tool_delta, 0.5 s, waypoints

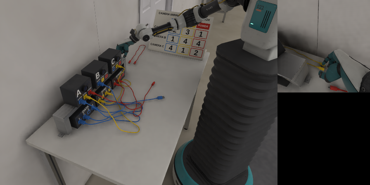R -116 657 1218, -20 88 -44, -91 0 41, 12, tips 15 28 124, 16 67 126, 6 44 74, -10 40 66, -21 39 60. Base. Camera 722, 0 62 79, 100 -1 0

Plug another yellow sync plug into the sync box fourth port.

R504516537500500500494t500504500i500496500m500500500r500500500l500500500 B500500500
